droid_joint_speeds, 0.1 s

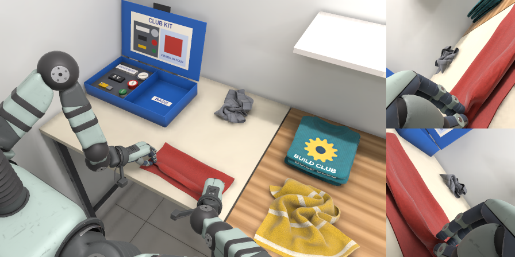R joints 118 70 27 137 -10 41 -91, 455 -204 27, 38 12 -92, 86 30 40, 1, tips 13 33 104, 18 46 106, 3 46 105, -12 49 104. L joints 127 -11 33 131 41 61 25, 457 28 25, 38 -14 -91, -87 27 -41, 0, tips 13 -33 104, 18 -46 106, 5 -47 105, -12 -49 104. Torso joints 640. Base. Camera -35 -469 853, 59 40 -70, 55 -84 -1

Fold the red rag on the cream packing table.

[0.08, 0.02, 0.00, 0.02, 0.09, 0.00, 0.06, 0.53, -0.004, -0.020, 0.003, -0.004, 0.045, -0.010, 0.010, 0.004, -0.006, 0.000, 0.000, 0.000, 0.03, 0.02, 0.00, 0.04, 0.00, 0.01, 0.01, 0.54, 0.003, 0.012, -0.002, 0.001, -0.018, -0.009, -0.015, -0.017, -0.014, 0.014, 0.002, -0.002, 0.000, 0.000, 0.000, 0.00]
